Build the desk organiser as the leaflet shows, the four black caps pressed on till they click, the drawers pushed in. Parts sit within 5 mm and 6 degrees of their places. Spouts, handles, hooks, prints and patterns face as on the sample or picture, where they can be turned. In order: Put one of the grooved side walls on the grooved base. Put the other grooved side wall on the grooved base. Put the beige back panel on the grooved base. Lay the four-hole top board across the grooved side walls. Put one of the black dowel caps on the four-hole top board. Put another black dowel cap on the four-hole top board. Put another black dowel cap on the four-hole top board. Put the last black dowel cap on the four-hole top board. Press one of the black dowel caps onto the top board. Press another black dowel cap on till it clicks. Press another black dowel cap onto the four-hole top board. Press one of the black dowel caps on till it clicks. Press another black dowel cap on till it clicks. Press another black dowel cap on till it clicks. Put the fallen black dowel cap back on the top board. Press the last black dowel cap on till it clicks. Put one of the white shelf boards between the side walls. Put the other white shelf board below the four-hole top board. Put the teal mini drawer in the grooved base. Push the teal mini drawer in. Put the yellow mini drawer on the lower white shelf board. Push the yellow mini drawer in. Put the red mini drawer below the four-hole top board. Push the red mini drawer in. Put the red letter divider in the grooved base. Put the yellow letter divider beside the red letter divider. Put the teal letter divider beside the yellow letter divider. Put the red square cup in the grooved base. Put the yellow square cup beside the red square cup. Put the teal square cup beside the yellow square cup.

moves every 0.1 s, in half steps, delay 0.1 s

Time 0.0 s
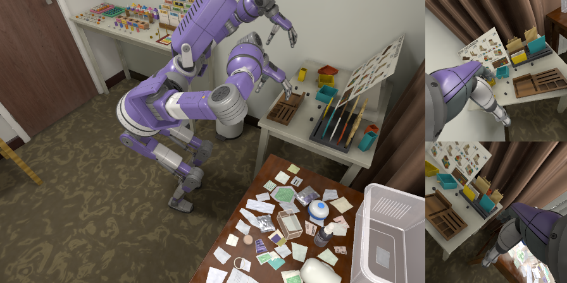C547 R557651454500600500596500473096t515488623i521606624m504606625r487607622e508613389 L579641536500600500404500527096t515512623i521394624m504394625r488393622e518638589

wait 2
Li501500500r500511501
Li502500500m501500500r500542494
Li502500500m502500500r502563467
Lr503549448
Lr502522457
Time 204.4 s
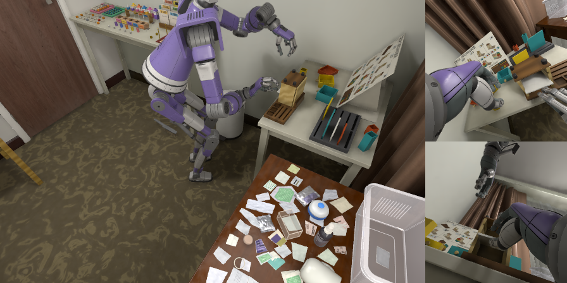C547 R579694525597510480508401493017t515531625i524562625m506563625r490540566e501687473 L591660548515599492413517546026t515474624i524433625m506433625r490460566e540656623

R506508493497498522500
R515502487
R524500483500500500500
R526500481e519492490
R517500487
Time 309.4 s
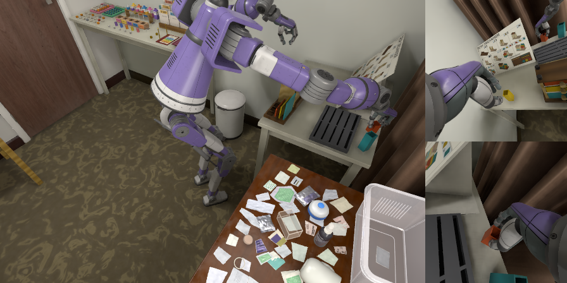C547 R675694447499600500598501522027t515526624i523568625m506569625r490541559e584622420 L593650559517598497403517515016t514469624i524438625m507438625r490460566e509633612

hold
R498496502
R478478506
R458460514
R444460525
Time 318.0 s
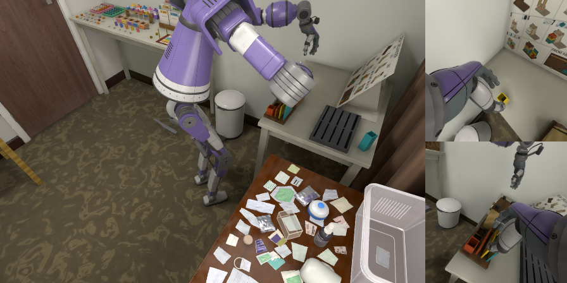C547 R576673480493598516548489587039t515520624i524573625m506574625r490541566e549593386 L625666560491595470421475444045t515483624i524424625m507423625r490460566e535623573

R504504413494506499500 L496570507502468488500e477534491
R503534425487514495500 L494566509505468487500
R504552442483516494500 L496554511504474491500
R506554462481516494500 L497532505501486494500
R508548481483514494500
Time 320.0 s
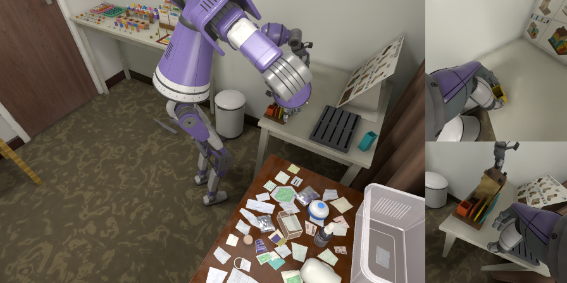C547 R580685454501600501561499579039t515520624i524573625m506574625r490540566e544587383 L625695562511595471440483422031t515476625i524431626m507430625r490460566e531632566

L500494500t500495499i500502500m500501500
L500484500t501489498i499504499m499502499r500500498
L500472500t501483496i499507499m499504498r500500497
L500468500i499508498m500506497r500500497
L500478500i499509498m500507498r500500497
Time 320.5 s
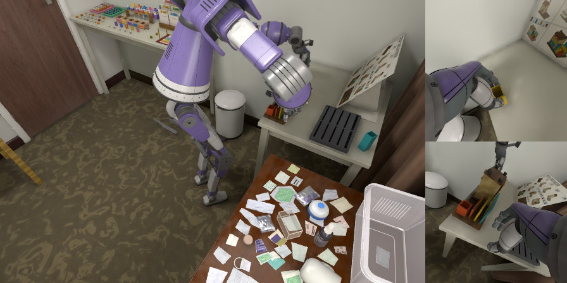C547 R580685454501600501561499579039t515520624i524573625m506574625r490540566e545587383 L625691562511595471440483422028t515474624i524431626m506431625r490460564e531632567

L500490500r500500497
Lr500500497
Lr500500497
hold
Lr500499497
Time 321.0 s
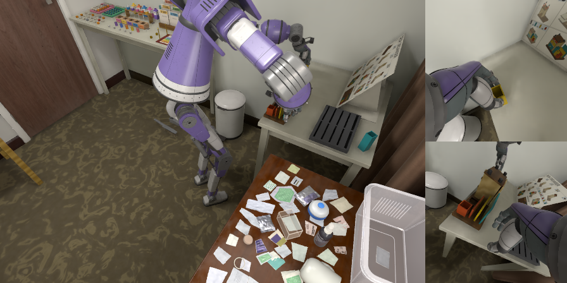C547 R580685454501600501561499579039t515520624i524573625m506574625r490540566e545587383 L625689562511595471440483422028t515474624i524432626m506431625r490460560e531632568

L496494497
L477464481
L454432464r500499499e469516530
L437422452e463518531
L428432446502500498500e463520521
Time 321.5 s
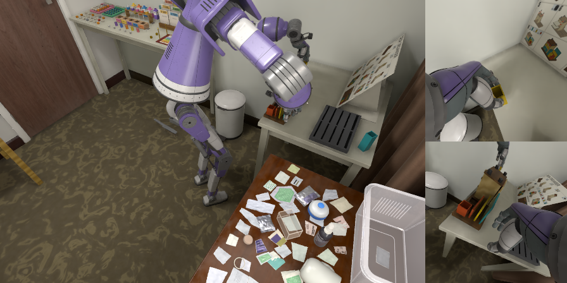C547 R580685455501600501561499579039t515520624i524573625m506574625r490540566e545587383 L621681558511595471440483422028t515474624i524432626m506431625r490459557e527634571

L419450440511502496500r500499499e461526512
L410464434520504492500e456530505
L404484431523504486500e454534496
L404496431524504485500e455534491
L402514430521502486500e454536484
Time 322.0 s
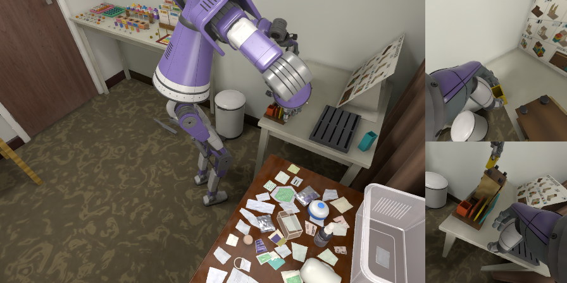C547 R580685454501600501561499579039t515520624i524573625m506574625r490540566e544587383 L597669541519597485438500422028t515474624i524432626m506431625r490457555e516641574

L406522433515500487500e454534478
L408530432507500487500e450534475
L412534432501500488500e446532474
L416538431492500488500e442530476
L419540430486500489500e439528477
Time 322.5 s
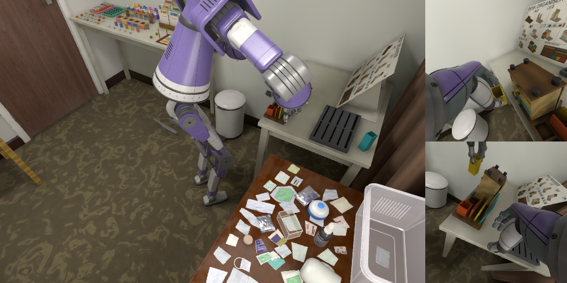C547 R580685455501600501561499579039t515520624i524573625m506574625r490540566e545587383 L573676524531595493438514423028t515474624i524432626m506431625r490457555e503650569

L425544427480502490500e439524477
L436544425473502490500e442520476
L467538426473502492500e465514472
L498532430479502494500e491512465
L528520445489502496500e516506462
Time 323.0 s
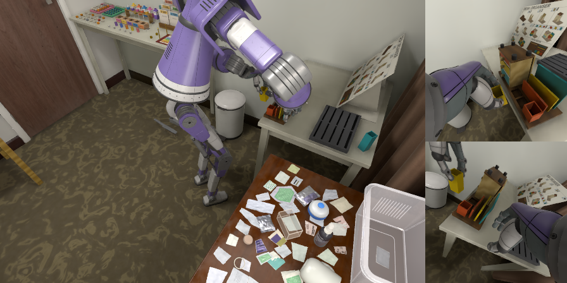C547 R580685455501600501561499579039t515520624i524573625m506574625r490540566e545587383 L559686504539588474438504421028t515474624i524432626m506431625r490457555e489656563

L544512458e529502461
L546506467498500500500e534498464
L541506472
L526504481
L514500491
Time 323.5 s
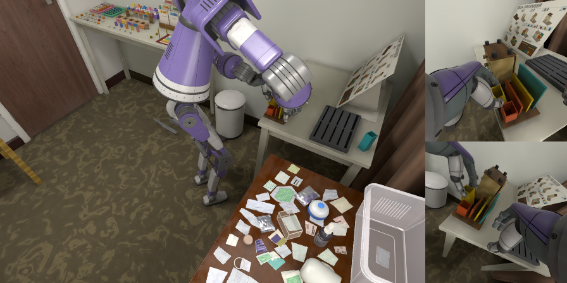C547 R580685454501600501561499579039t515520624i524573625m506574625r490540566e545587383 L568689494540587471438502421028t515474624i524432626m506431625r490457555e495657553

L505500497
hold
L500500500
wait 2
L500504500
L498510500
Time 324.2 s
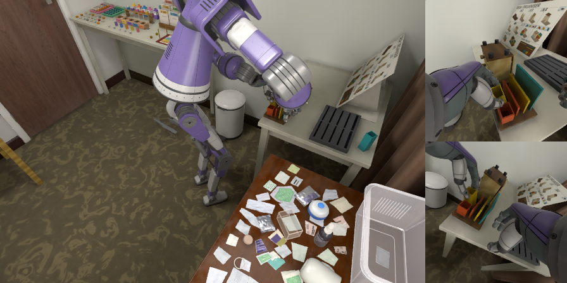C547 R580685454501600501561499579039t515520624i524573625m506574625r490540566e545587383 L570689493540587471438502421028t515474624i524432626m506431625r490457555e496656551

L495508497
L493504494500500502500
L496502497499500506500
L501504504499500512500
L509506504502498521500m500508497
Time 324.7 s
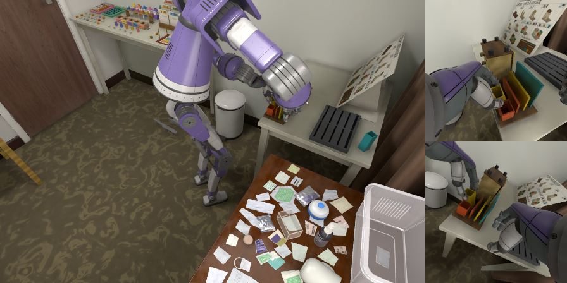C547 R580685454501600501561499579039t515520624i524573625m506574625r490540566e545587383 L569691493538588471438500421028t515474624i524432626m506431625r490457555e496657551

L518506500502498527500
L521508496502500527500
L519512498503500523500
L510508500503500515500
L504504499
